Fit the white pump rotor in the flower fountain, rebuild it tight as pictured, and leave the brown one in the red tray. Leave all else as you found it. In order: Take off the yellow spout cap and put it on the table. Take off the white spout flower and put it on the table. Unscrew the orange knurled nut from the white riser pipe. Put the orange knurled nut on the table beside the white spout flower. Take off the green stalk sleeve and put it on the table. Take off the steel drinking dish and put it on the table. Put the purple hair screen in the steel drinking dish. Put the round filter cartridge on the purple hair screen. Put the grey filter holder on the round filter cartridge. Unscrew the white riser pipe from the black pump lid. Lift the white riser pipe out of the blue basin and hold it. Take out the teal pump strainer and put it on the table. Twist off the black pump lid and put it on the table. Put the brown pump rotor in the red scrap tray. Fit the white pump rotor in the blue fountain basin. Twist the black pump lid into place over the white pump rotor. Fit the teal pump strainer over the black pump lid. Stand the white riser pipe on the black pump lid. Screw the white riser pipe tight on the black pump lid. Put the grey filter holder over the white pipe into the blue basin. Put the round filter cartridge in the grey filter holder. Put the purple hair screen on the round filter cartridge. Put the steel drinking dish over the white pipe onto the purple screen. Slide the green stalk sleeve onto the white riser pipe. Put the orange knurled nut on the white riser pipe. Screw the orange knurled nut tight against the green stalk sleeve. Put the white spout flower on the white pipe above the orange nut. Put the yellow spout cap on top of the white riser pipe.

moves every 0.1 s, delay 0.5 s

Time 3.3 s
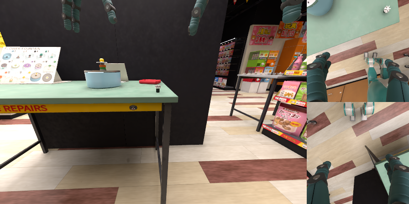C518 R539479305500600500407500536126t500425646i512574647m488574647e601433267 L458468331500600500593500464126t500575645i512426647m488426647e393433301 E521517

hold
R500498500 L500498500
R500492500e500504504 L500492500e500499503
R500485499e499504506 L500485499e501495505
R500480500501500500500e498498505 L500480500501500500500e501490504
R500476500e496492504 L500475500e502487503
R500475499e496489502 L499475499e502486503
R500477499e496486501 L500477499e502484502
R499479500e496484500 L500479500e501482500
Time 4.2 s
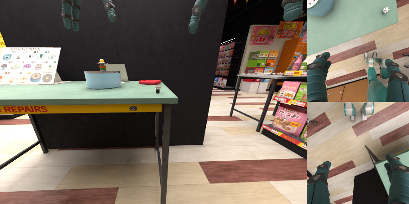C518 R539477305500600500407500536126t500425646i512574647m488574647e601435268 L458467330500600500593500464126t500575645i512426647m488426647e394434302 E521518

R500479500e496484499 L500479500e501482499
R500480500501500499500e497485498 L500480500501500500500e501484500
R500480500e497484498 L500480499e500483499
R499480499e497482496 L499480499e500481498
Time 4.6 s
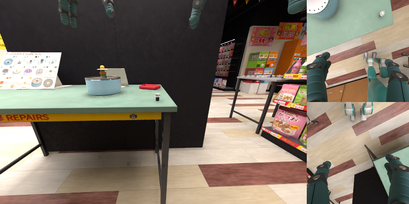C517 R540471306500600501406500535126t500425646i512574647m488574647e601437270 L459461330500600501594500465126t500575645i512426647m488426647e395434303 E521517

R500479499e496482495 L500479500e501480498
R500477500e495481495 L500478500e501479498
R500478500e495481493 L500478500e501480497
R500481500e494483493 L500481500e502482497
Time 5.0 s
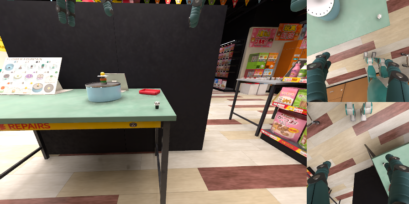C518 R537476303501600502407500535126t500425646i512574647m488574647e597444268 L456466328500600502593500464126t500575645i512426647m488426647e393440302 E521517

R500486501499500500500e494487492 L500486501e502485497
R501494502e494492492 L500493502499500500500e502489497
R501502502499500501500e497502497 L501501503498500501500e503499501
Le503506504
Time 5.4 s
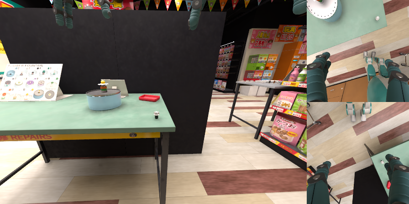C517 R536475302501600502407500536126t500425646i512574647m488574647e594445264 L456465327500600502593500464126t500575645i512426647m488426647e393441299 E521517

R500503501499500500500
hold
hold
R500498499
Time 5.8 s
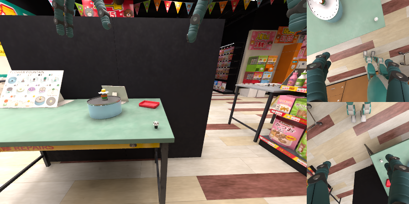C517 R538483304501600501406500535126t500425646i512574647m488574647e593452263 L457473328500600501594500465126t500575645i512426647m488426647e395447299 E521517

B501501500
B502503501
B503506501
L499500500 B505509502
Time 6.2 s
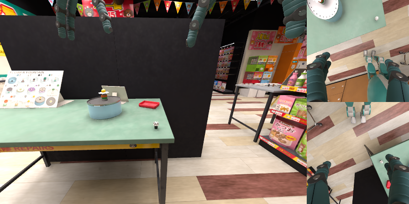C517 R537485302500600499406500535126t500425646i512574647m488574647e592454261 L457475327499600499593500464126t500575645i512426647m488426647e396449298 E521517

B506512502
B507514503
B509516503
B510519503
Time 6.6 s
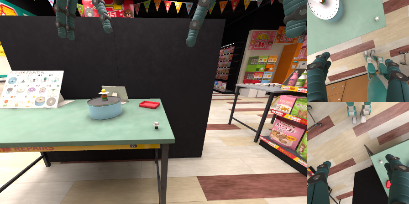C517 R537485302500600500406500535126t500425646i512574647m488574647e592454261 L456474327499600500593500464126t500575645i512426647m488426647e396449298 E521517

B511521504
B513523505
B514525505
B515527505
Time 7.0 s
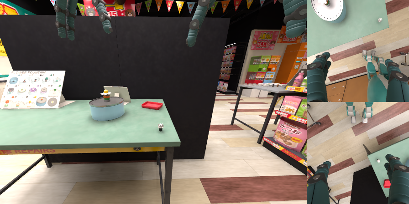C519 R532487308500600500406500534126t500425646i512574647m488574647e589457267 L451477331499600500594500466126t500575645i512426647m488426647e392452301 E521517

B516529505
B516531506
B517533506
B518534506
